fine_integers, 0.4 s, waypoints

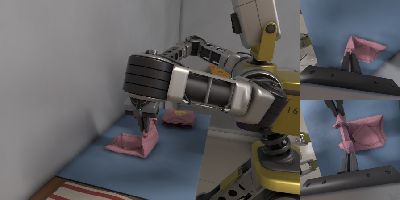R 396 -49 124, -3 28 -96, 100 0 -3, 4. L 393 79 122, -3 -28 -96, 100 0 -3, 7. Base. Camera 148 797 492, 28 -90 -32, -95 -31 2
39571,-4898,12376,-20603,-20475,-2664,443,39260,7942,12229,20754,20789,-3292,660,0,0,0

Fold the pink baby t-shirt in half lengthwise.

43349,-4925,11270,-20492,-20308,-2384,0,43042,7921,11255,20817,20948,-3667,570,-2,-1,1
